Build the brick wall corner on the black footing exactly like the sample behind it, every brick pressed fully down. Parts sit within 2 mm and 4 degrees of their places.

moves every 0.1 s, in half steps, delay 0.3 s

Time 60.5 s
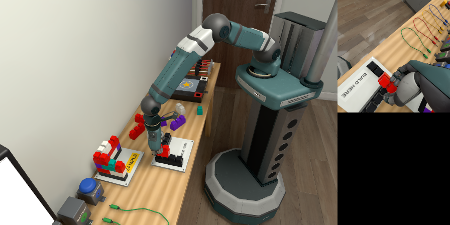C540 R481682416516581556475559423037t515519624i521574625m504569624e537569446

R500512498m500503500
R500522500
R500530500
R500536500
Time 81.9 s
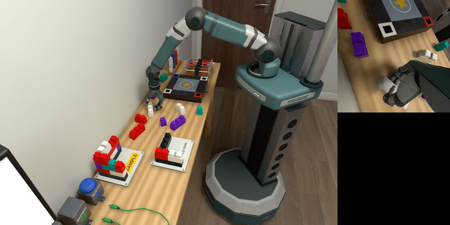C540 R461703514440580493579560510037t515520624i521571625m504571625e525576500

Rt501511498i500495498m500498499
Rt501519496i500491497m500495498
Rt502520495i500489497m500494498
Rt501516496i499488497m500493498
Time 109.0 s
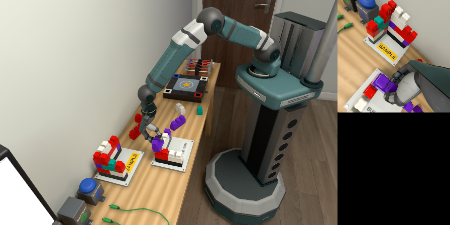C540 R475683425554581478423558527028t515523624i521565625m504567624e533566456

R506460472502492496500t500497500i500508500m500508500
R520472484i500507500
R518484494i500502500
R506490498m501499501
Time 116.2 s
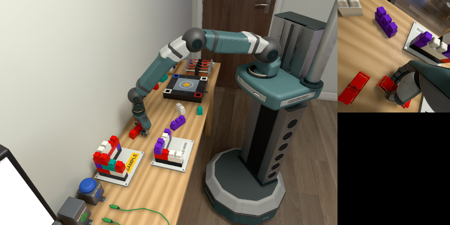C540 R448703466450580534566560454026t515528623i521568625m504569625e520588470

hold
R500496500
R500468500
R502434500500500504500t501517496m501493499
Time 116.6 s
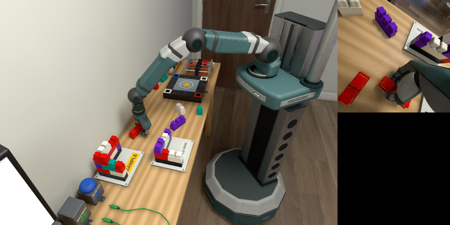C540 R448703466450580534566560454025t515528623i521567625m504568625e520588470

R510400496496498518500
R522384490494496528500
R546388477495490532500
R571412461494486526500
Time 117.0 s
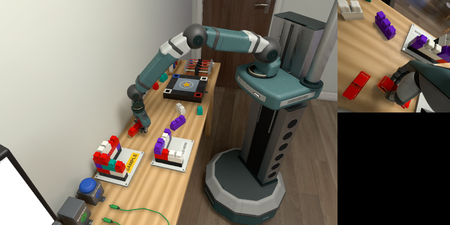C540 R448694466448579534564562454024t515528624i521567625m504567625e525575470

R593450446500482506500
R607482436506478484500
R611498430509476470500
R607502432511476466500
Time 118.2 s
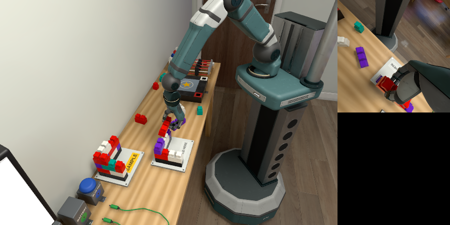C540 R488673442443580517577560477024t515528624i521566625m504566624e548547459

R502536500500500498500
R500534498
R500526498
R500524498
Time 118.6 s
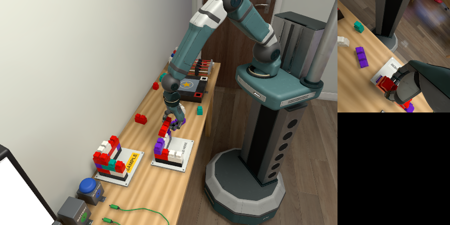C540 R489675442443580518577560477024t515528624i521566625m504566624e547548459

R498526500
R498518500
Ri500489497m500495499
hold
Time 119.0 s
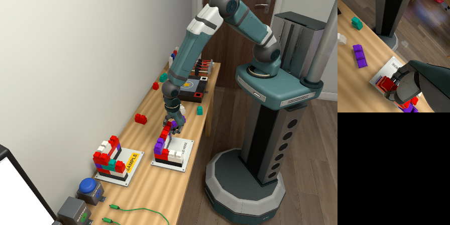C540 R489681441444581518577559477024t515528624i521566625m504566624e544552457

hold
R498502500t500509498i500494499m500497499
R498500500t499500500i499500500m500500499
Rt500498500i500502500m500502500
R498496498500500500500t500496500i500504500m500504500
R494476488500502502500t500492500i500507500m500508501
R490460480498504504500t499491500i500509500m500509501
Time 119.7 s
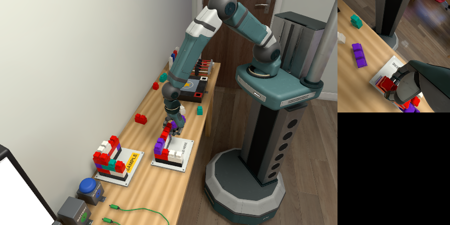C540 R488683441444581518577559477026t516526624i521567625m504567624e543553457

R482460488t500495500i500508500
R476472502t500498500i500504500m500502500
R480486506i500499500m500499500
R492492502m500497500
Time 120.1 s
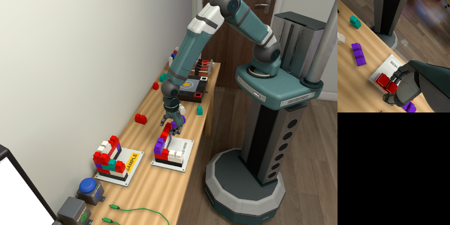C540 R486677439442580518576560476044t515518624i521577625m504577625e546551457

R502482498i500497500
R504470500i500497500m500496500
R486474506
R470488511m500499500
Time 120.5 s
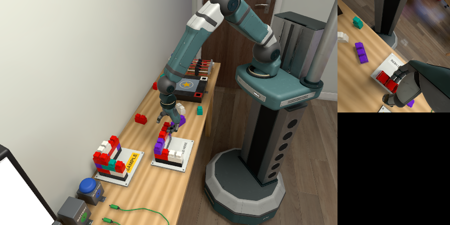C540 R484674439443580518576560476044t515518624i521577625m504577625e546550458

R474510508m500501500
R490524502
R500520500
Ri500502501
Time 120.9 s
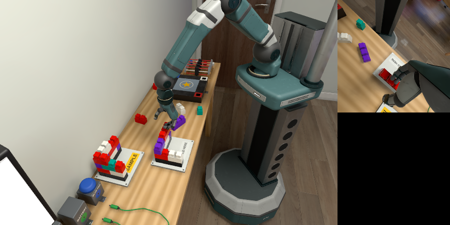C540 R480670441442580518576560476042t515518624i521575625m504574625e546549459

Ri500504501m500505501
Ri500506501
Ri500507501m500507502
R496508502i500508501m500508502
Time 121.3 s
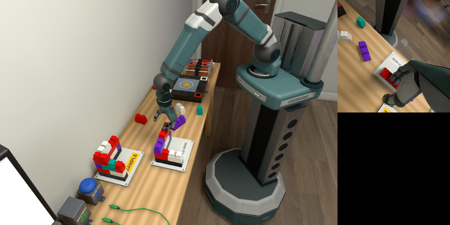C540 R480673441443580518576560476039t515518624i521571625m504571624e545551459

hold
R496510502i501508501m499508502
Ri501509501m499509502
hold
R498510500i501510501m499510502
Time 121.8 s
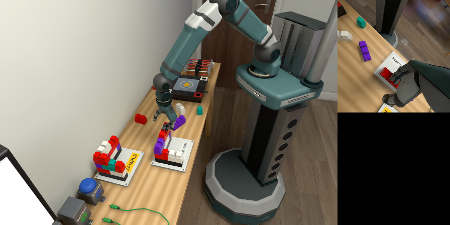C540 R480672441443580518576560476040t515518624i521573625m504573624e544551459

R498512500
R502522500i501510501m499510503
R506532498i501511501m499510503
R504540500m499512503
R498540500i501513501m500513503
R498530502i501513501m500513503
Ri500515501m500515503
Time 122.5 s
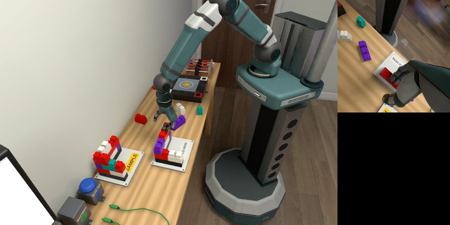C540 R480674441442580518576560476039t515518624i521572625m504572624e544552459

Ri500516502m500517504
Ri500517502m500518504
R496520504t500495500i500524501m500524503
R496496510500502500500t500486500i500535498m500535501
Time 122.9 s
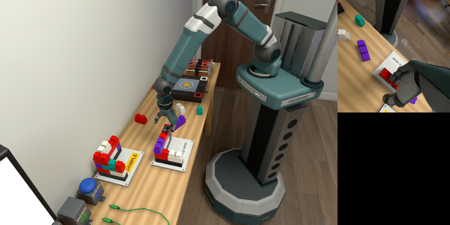C540 R481676440443580518576560476038t515518624i521571624m504571624e543553458

R498470524500506500500t500487500i500538496m500538499
R503464568498516504500i500535494m500534497
R506472610496526508500i500512497m501521496
R504480632496532514500i500487503m500491501
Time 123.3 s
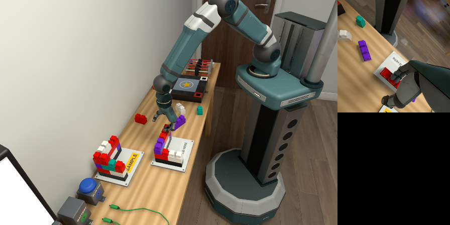C540 R480672442443580520576560474071t515508625i521594625m504593626e545550460

R504490634494534518500i500480504m500480502
R506496634496536522500i500484503m500480502
R506500636496538526500m500489500
R504502638496538528500
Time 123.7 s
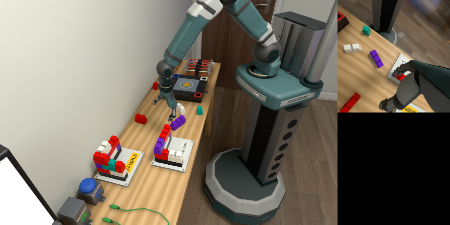C540 R481668465442576528565565460084t515504624i521601624m504606624e548545470

R504502638498538528500i500499500
R504502638500538524500
R504502638500538520500
R502502640500538514500
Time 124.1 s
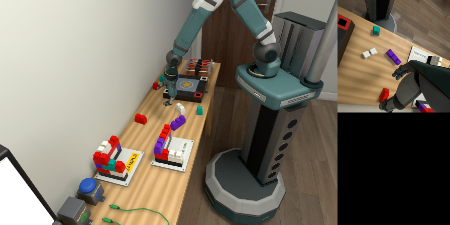C540 R482668497438564545534574442071t515504624i521590625m504590625e553540485

R502500640500538508500
R500500642498536498500
R500498642494536490500
R500498642492534484500
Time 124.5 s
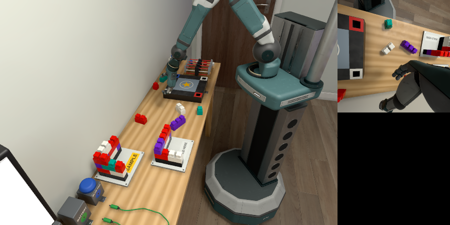C540 R482668522444558559512576436071t515504624i521589625m504590625e553540494

R500498642490532480500
R498500642488532478500
R498504642486530478500
R500514640486528480500
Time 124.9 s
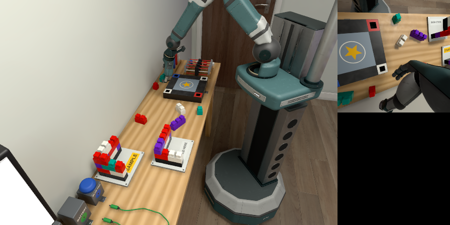C540 R483667555469566568501572430071t515504624i521589625m504590625e550547511

R502526634488526484500
R500550622490524488500
R500570604494520492500
R499576568498512496500
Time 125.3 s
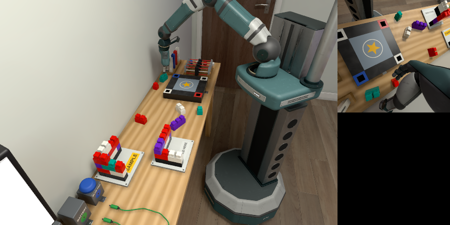C540 R484670581492575565496565424071t515504624i521589625m504590625e545559523

R499566532500506500500
R498538508
R498512502
R498500500
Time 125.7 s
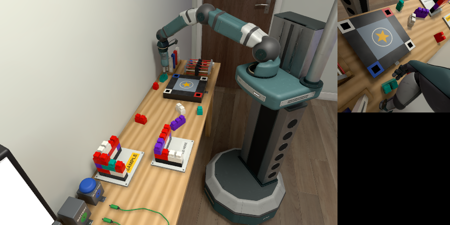C540 R485684600504579561491561422071t515504624i521589625m504590625e541583537

hold
R498504498
R496524498500498500500
R494544498
R494554498
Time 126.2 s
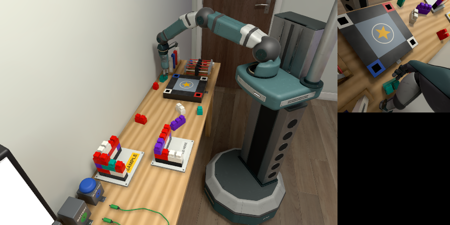C540 R485688600504578562490562422071t515504624i521589625m504590625e540587538

R496552498
R500538500
R498522502500496500500
R490510508502480500500
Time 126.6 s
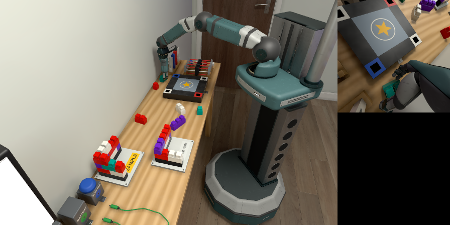C540 R484697600504579562491562422071t515504624i521589625m504590625e539595539

R478504514504464502500
R474500518504456502500
R472498518504454500500
R476498516504460500500
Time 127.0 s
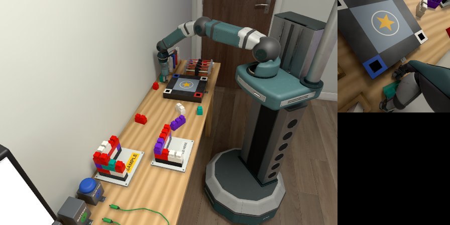C540 R482701601497578562498562422071t515504624i521589625m504590625e538600540

R480500512504468502500
R490500506502482502500
hold
R500498500500500500500
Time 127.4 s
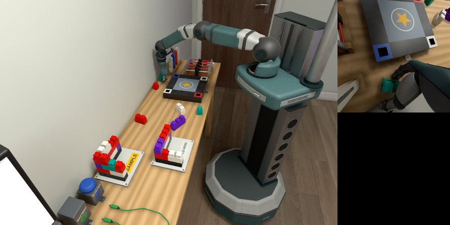C540 R476701605478576561521564427071t515504624i521589625m504590625e538605540

hold
R500500500500498500500t500505500i500495500m500495500
R502502498498486496500
R504502496496472494500t500505500i500495500m500495500
R504504494496466492500t500505500i500495500m500495500
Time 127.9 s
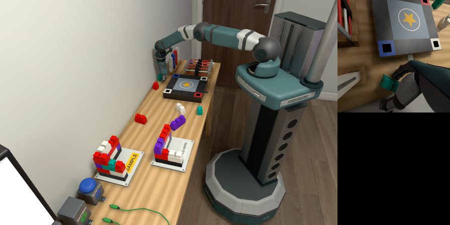C540 R475701605475576560525565428071t515504624i521589625m504590625e538605540

R504504494494468492500t500505500i500495500m500495500
R504506496496480496500i500495500m500495500
R502508498t500504500i500495500m500495500
R500506500500498500500t500504500i500495500m500495500
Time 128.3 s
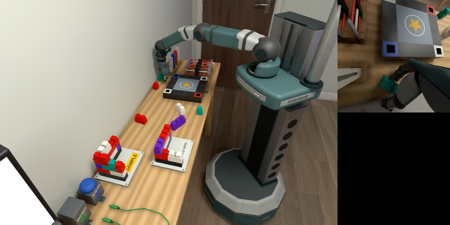C540 R475701604468578553539562432060t515510624i521584625m504584625e538606540

Rt500504500i500495500m500495500
R500502500t500504500i500495500m500495500
Rt500504500i500495500m500495500
Rt500504500i500495500m500495500
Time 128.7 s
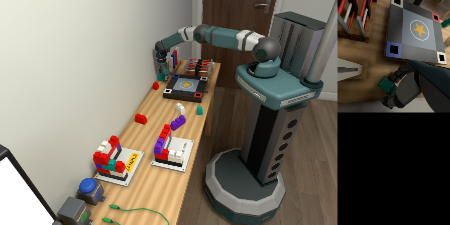C540 R475703603465580549547560435047t515515624i521577625m504577625e538608540

Rt500504500i500495500m500495500
Rt500504500i500495500m500495500
Rt500499500i500495500m500495500
Rt500501500i500499500m499500500
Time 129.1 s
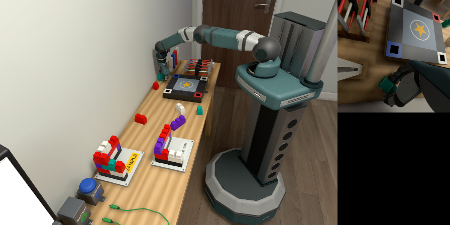C540 R475703603465580549547560435037t515519624i521571625m504571625e538608540

Rt500508499i500496499m500499500
Rt501517497i500493498m500497499
Rt501522495i500489497m501494498
Rt501517496i500489497
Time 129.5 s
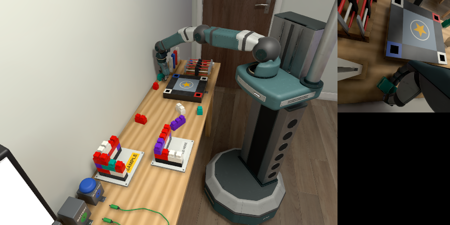C540 R475703603465580549547560435034t515519625i521568626m504568625e538608540

Rt501517495i500486496m500492497
Rt501516496
Rm500493498
R500494500500502500500
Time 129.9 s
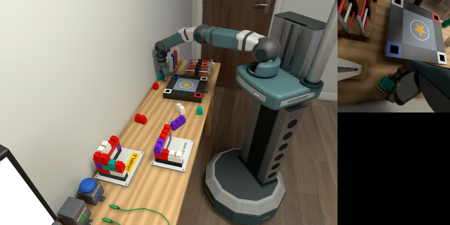C540 R475703603465580549547560435025t515526624i521566625m505567625e538608540

R500468500500508500500
R498434494500516500500t502518495m500493498
R498402478500532500500
R499388456500546500500
